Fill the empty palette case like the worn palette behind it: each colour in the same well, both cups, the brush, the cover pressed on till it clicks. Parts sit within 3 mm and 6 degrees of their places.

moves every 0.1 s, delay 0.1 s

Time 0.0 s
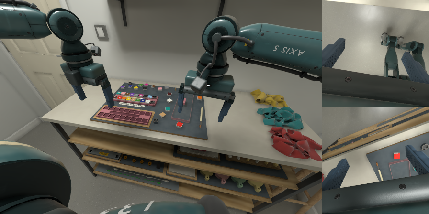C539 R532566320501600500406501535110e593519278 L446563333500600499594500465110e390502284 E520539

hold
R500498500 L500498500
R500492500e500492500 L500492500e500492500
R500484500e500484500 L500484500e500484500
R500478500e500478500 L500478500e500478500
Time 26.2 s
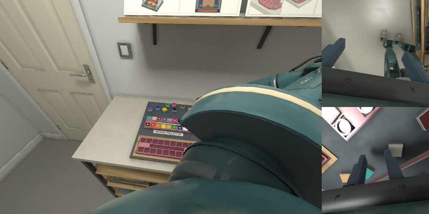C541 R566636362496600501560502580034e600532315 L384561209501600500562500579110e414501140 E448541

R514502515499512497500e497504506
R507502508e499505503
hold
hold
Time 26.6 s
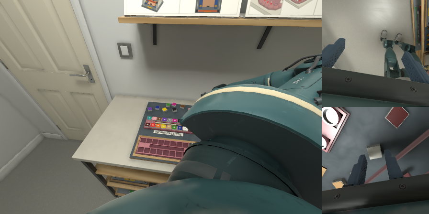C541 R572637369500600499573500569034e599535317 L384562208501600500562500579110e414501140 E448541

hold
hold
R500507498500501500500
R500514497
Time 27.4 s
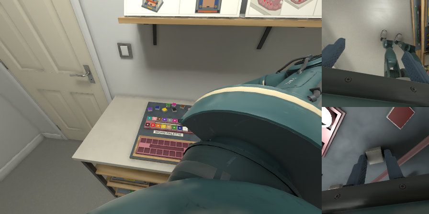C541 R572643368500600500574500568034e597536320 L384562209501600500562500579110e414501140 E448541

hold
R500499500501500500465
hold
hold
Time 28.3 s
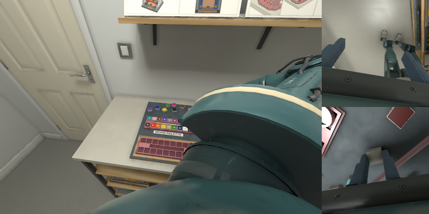C541 R572641368500600501574500568027e597535319 L384562208501600500562500579110e414501140 E448541

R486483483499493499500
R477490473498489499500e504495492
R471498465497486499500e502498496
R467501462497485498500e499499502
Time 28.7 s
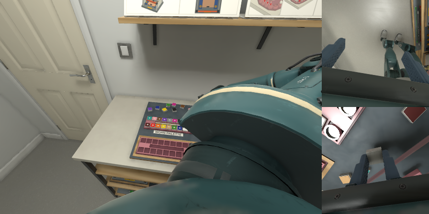C541 R566635361501600499567500575027e599532316 L384562209501600500562500579110e414501140 E448541

R467501461497485498500e497498506
R467501461496485499500e495500509
R467501460496485499500e494503511
R467500461496485499500
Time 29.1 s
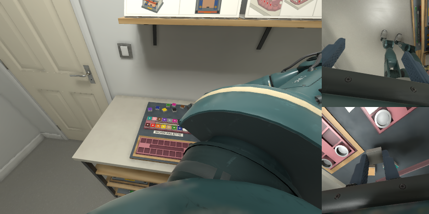C541 R552635345504600495549502587027e598532318 L384562208501600500562500579110e414501140 E448541

R467499462497484500500
R470500464496484500500
R474501468496485500500
R479503475497488499500
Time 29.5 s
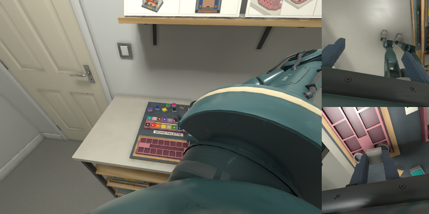C541 R539635330507599492528506596027e594535325 L384562209501600500562500579110e414501140 E448541

R485504483498491500500
R492503491498495500500
R498501497499498500500
hold
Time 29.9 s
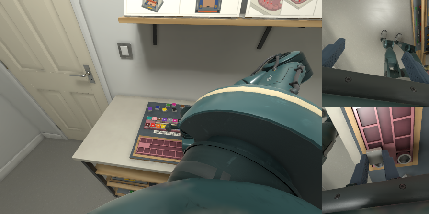C541 R532636322508599490514509599027e588538331 L384562209501600500562500579110e414501140 E448541

hold
R500505501
R500510501
R500510501
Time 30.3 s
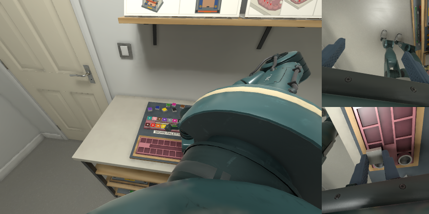C541 R532637322508599489514509599027e588538332 L384562209501600500562500579110e414501140 E448541

R500506501
R499503502502500501500
R498502503504500502500
R500504501507500505500
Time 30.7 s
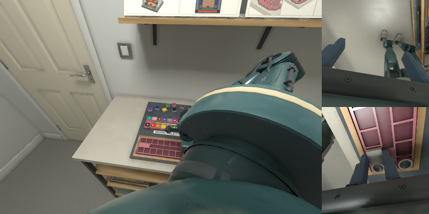C541 R532640323508599491514508599027e586539333 L384562209501600500562500579110e414501140 E448541

R501505500509500507500
R502504499507500505500
hold
hold
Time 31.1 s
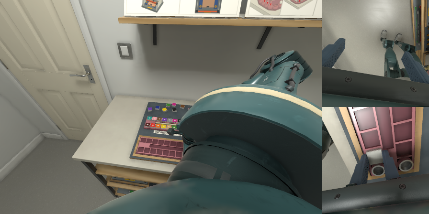C541 R532641322500600501513499599027e588538332 L384562209501600500562500579110e414501140 E448541

hold
R501500500500500500510
R501500500500500500508
hold
hold
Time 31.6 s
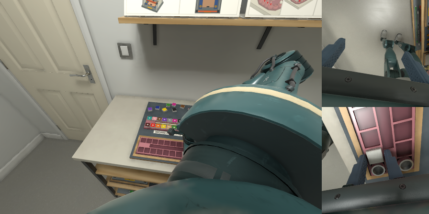C541 R532641322500600501513499599035e588538331 L384562209501600500562500579110e414501140 E448541

R500496500
R500489501
R506486505500499499500e512494486
R516489513500498498500
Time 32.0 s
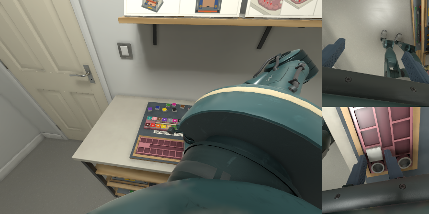C541 R532639323500600501513499599035e589537330 L384562209501600500562500579110e414501140 E448541

R527494521501496497500
R537498529501495497500
R543499534501494496500
R545500536501494496500e509486483
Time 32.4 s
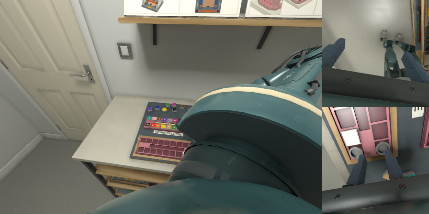C541 R545636332505600502507498600035e595531322 L384562209501600500562500579110e414501140 E448541

R545500535501494495500e508489486
R545500535502494495500e504491491
R544497535502493495500e502492493
R544493535501493495500e502494494
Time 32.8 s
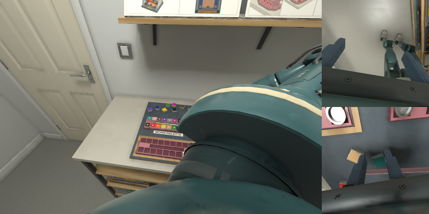C541 R564636347511599504498496600035e598526316 L384562209501600500562500579110e414501140 E448541

R544492535501494495500
R545495535501494495500
R545499535501493495500
R544500535501493495500e498507506
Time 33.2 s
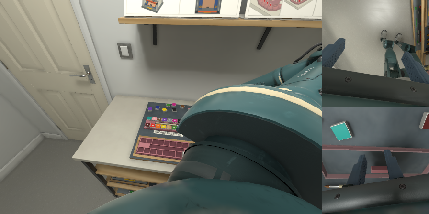C541 R583634361518598506489496599035e598524315 L384562209501600500562500579110e414501140 E448541

R545500535501494495500e498510507
R544500535500494495500e496512510
R544501535500494495500
R544503535501494495500
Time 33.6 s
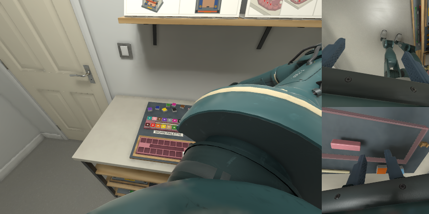C541 R601634376523597508480497598035e597528318 L384562209501600500562499579110e414501140 E448541

R543505533501494495500
R539506530500494495500
R532504525500494495500
R524501520500495495500
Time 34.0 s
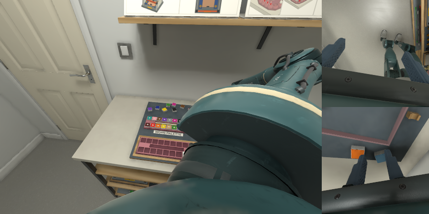C541 R619636389529595510471499596035e592535326 L384562209501600500562500579110e414501140 E448541

R516500513501497496500
R507500506
R502500501
R500500500500499500500
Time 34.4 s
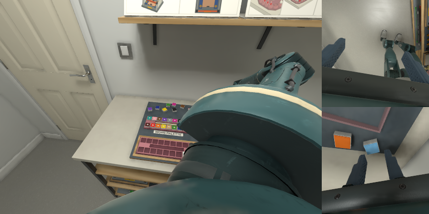C541 R624636394532594511468499595035e589539331 L384562209501600500562500579110e414501140 E448541

hold
hold
hold
R500509497500501500500
R501516496
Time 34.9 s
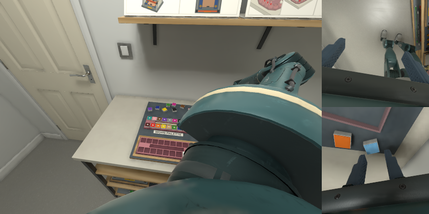C541 R624636394532594512467499594035e589539331 L384562209501600500562500579110e414501140 E448541

R501516497
R501511499
hold
hold
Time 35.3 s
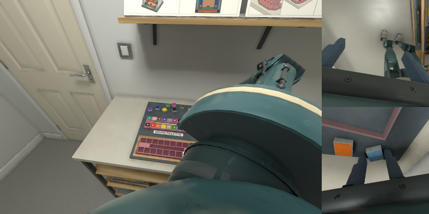C541 R625642392532594511468500595035e586541333 L384562208501600500562500579110e414501140 E448541

hold
R500500500499500500465
hold
R499501500500500500500
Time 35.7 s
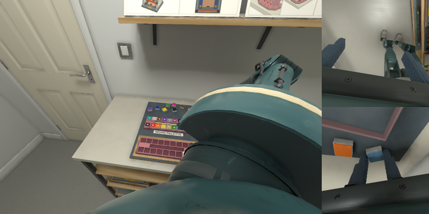C541 R625642392532594511468500595028e586541334 L384562209501600500562500579110e414501140 E448541

hold
R499496500
R499488499
R494482494499501500500
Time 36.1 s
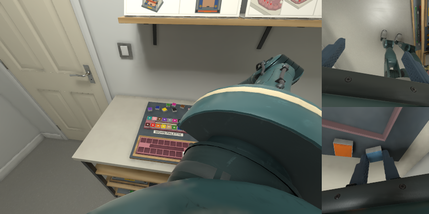C541 R624641392532594511468500595027e586541333 L384562208501600500562500579110e414501140 E448541

R484482488499503500500
R472484482499505500500
R461485475498506499500
R454488471498506499500
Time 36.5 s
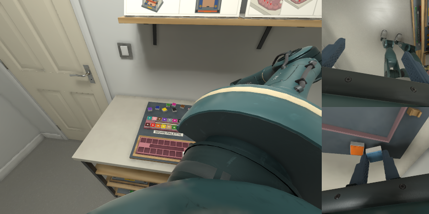C541 R616633387533594509472501596027e592534327 L384562209501600500562500579110e414501140 E448541

R450494469498507499500
R450499468498507499500e502491495
R450501468498507499500e501497498
R450501469498508499500e499502502
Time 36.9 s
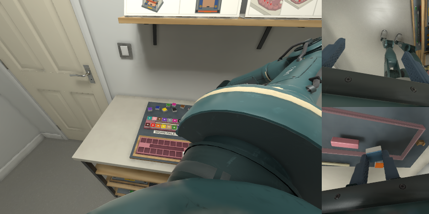C541 R595631374536593504481503598027e594527323 L384562209501600500562500579110e414501140 E448541

R450501468498508499500
R450503468498507499500
R451508468497507499500
R451510469497507499500
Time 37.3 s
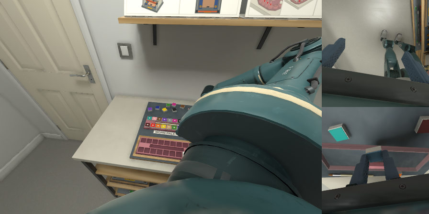C541 R575632361538593498492505600027e593528325 L384562209501600500562500579110e414501140 E448541

R451507469498507498500
R451503469499507498500
R450501469499507498500
R452501470498507498500
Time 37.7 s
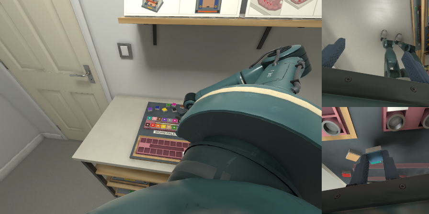C541 R554634348539592493502507600027e587534332 L384562209501600500562500579110e414501140 E448541

R456500473498507498500
R464501477498506498500
R473503483499505499500
R483504489499504499500
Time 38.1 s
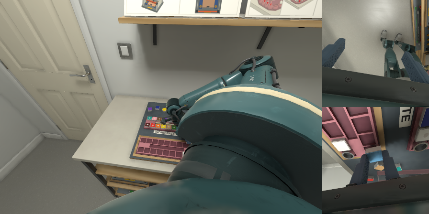C541 R537635338541590487511509599027e578544340 L384562209501600500562500579110e414501140 E448541

R493502495
hold
hold
R501505501
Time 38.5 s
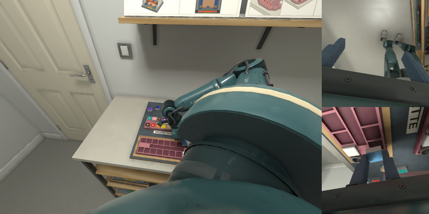C541 R534635336541590485514510599027e574547342 L384562209501600500562500579110e414501140 E448541

R502510501501499499500
R502510501
R501506501
R499503502501500501500
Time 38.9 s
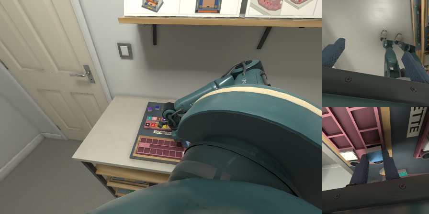C541 R534639336542590486513509599027e573548343 L384562208501600500562500579110e414501140 E448541

R498502502503500503500
R500504500507500505500
R501506499509500507500
R501505499506500506500
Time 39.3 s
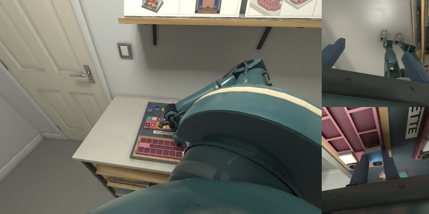C541 R534640337538592493513503599027e574547342 L384562209501600500562499579110e414501140 E448541

hold
R500500500501501500500
hold
hold
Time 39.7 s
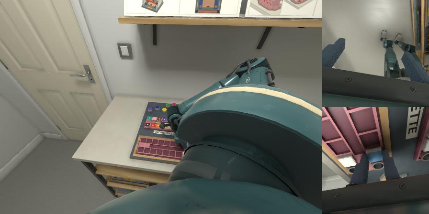C541 R534641336534594496513499599027e576546341 L384562209501600500562500579110e414501140 E448541

R500500500500499500510
R500500500500499500508
R500500500500500500500
hold
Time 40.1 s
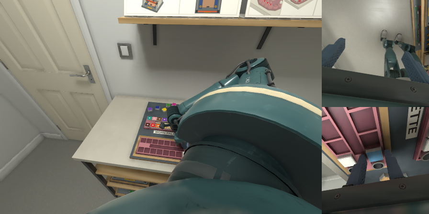C541 R534641336535594496513499599035e576546341 L384562209501600500562500579110e414501140 E448541

R500499500
R500493501
R498487504
R493488513500500502500
R487494525500500503500
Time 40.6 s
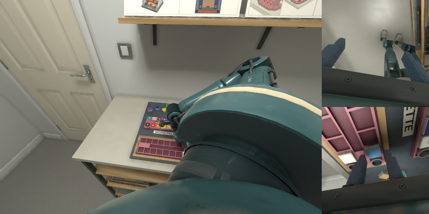C541 R534637337534594496513499599035e577545341 L384562209501600500562500579110e414501140 E448541

R480498538500500505500
R476500546501500506500
R474500550501500507500
R473499551501500507500
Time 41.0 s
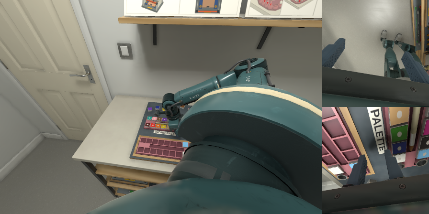C541 R525636354527596497513500599035e574546342 L384562208501600500562500579110e414501140 E448541

R473499551501500507500e482506510
R473500551502500507500
R473500551502500507500
R474500550501500507500
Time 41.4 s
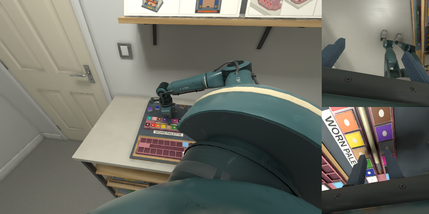C541 R514636375518598498513500599035e566549346 L384562209501600500562500579110e414501140 E448541

R474500550501499507500
R474500550502499507500
R475500547502500507500
R478500541502500507500
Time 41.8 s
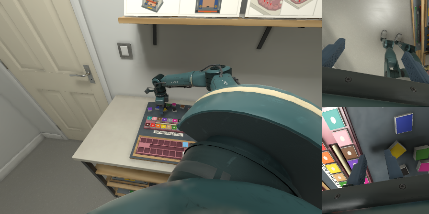C541 R503636396508600499513500599035e553555350 L384562209501600500562500579110e414501140 E448541

R483501532501500506500
R488502523501500504500
R494502512501500502500
hold
